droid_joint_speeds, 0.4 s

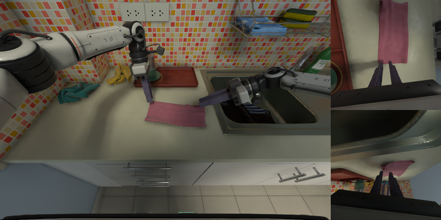R joints 93 55 -113 82 -23 53 -77, 528 -166 46, 8 83 -55, -96 23 19, 22. L joints 96 10 -102 48 -65 91 -52, 558 74 47, -20 -13 -97, -98 -2 20, 22. Torso joints 361. Base. Head 0 49. Camera 148 0 427, 66 0 -75, 0 -100 0

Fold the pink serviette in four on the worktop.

[0.15, 0.10, 0.01, 0.06, -0.05, 0.11, 0.13, 0.83, 0.11, 0.05, 0.04, 0.08, 0.03, 0.10, 0.06, 0.83, 0.000, 0.000, 0.000, 0.000, 0.00, 0.00]
